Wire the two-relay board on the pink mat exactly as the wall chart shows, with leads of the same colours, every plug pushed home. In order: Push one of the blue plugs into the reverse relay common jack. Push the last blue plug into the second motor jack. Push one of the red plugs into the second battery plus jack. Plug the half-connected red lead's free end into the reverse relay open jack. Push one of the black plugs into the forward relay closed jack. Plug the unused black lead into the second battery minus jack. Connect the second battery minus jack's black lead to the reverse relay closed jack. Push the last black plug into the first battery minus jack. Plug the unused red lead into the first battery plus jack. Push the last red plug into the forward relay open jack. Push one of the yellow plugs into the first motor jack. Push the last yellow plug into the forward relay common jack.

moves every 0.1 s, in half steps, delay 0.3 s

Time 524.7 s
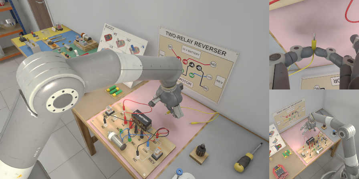C541 R531654392520597517447497585001t500486658i530594676m500511660r470595676e453549316

R460526500501488496500
R477526495503496499500
R488518492
R494510494
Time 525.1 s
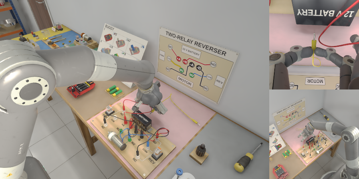C541 R517658396525594523432501573001t500486658i530594676m500511660r470595676e445544314

R499504497499500502500
hold
hold
hold
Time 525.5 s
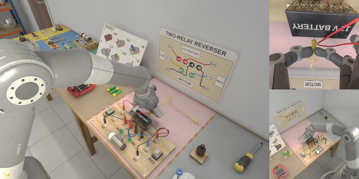C541 R515661395525594524432500573001t500486658i530594676m500511660r470595676e444543313

R499496497
R495492496
R492486493
R490480491497500501500
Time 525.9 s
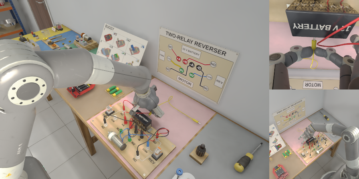C541 R515660394525594524432500573001t500486658i530594676m500511660r470595676e444543313

R488478490497500503500
R485478487494500505500
R484480484491500508500
R484482484490500512500
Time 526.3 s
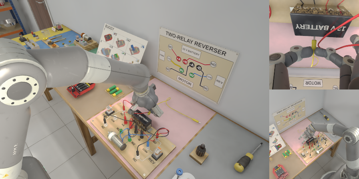C541 R513657393524594523432500573002t500486658i530594676m500511661r470595676e442541311

R486486485489500513500
R486488485490500512500
R487492488491500508500
R492492493494500505500
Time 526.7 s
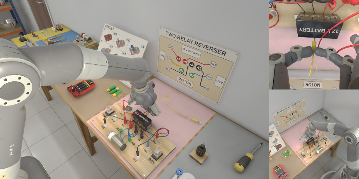C541 R509653389517597516432500573002t500485659i530594676m500511661r470595676e441541311

hold
R498500499499500502500
hold
hold
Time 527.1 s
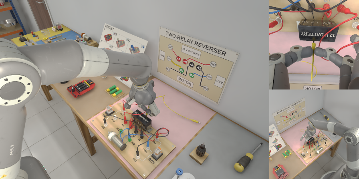C541 R507651387513598512432500573002t500485659i530594676m500511661r470595676e441541311

hold
hold
hold
R501502498
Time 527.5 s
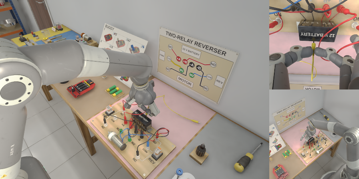C541 R507651387513598512432500573002t500485659i530594676m500511661r470595676e441541311

hold
hold
hold
R499496502t500508495i500503499m500487492r500502499
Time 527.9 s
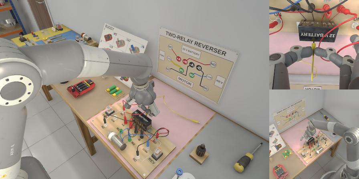C541 R507652387513598512432500573002t500485659i530594676m500511661r470595676e441541311

R501488503t500512493m500482489
R503476503i500501500m500481488r500501500
R501464503r500499500
R492452498501502498500t500512492
R476448488503504497500i500499501r500499501
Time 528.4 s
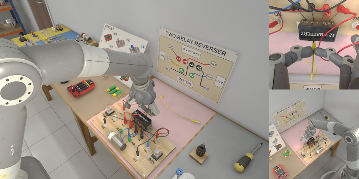C541 R507650387512599512432500573001t500486659i530596675m500511661r470596675e440541311

R453456475504506493500
R435468467507508492500
R420484462507512490500
R417494457508514488500
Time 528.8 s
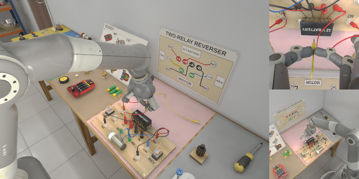C541 R502639385516598514434500575001t500486659i530596676m500510661r470596676e430536306

R417500457508512488500
R422504461508512488500
R441518469507510492500
R462532480504506495500
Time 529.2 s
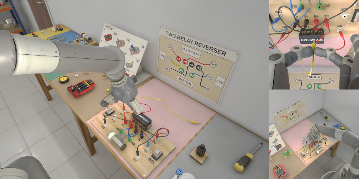C541 R487637377525595518440501580001t500486659i530595676m500510661r470595676e406531297

R484548491
R494552498
R500544500
R500528500
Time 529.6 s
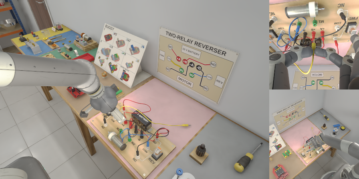C541 R476642371532592520445501584001t500486659i530595676m500510661r470595676e396532293

R500512500
hold
R500500500
hold
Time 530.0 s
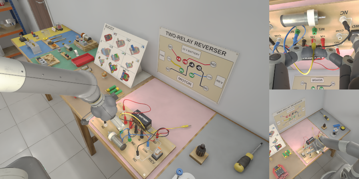C541 R475650371532593520445501584001t500486659i530595676m500510661r470595676e400531295

Ri500502499r500502499
Ri500511494r500511494
hold
Ri500511494r500511494
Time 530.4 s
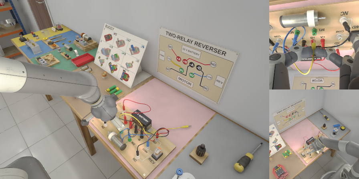C541 R475650371532593520445501584001t500486659i530595676m500510661r470595676e400531295

Ri500511493r500511493
Ri500510493r500510493
Ri500510493r500510493
Ri500510492r500510492
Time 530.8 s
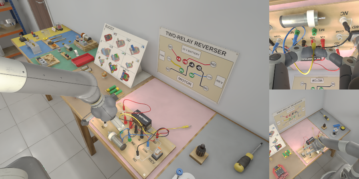C541 R475650371532593520445501584001t500486659i530608670m500510661r470608670e400531295

Ri500509493r500510492
hold
hold
R500506500
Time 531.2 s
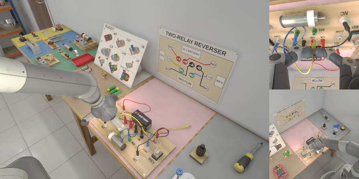C541 R475650371532593520445501584001t500486659i530620661m500510661r470620661e400531295

R500512500501500498500
R502518501499500497500
R500524500
R499524502
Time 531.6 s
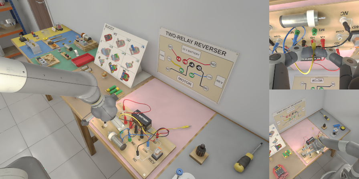C541 R475652372532592520445501584001t500486659i530625657m500510661r470626656e401531296

R500522500
R500518500501500498500
R500516500
R500512500
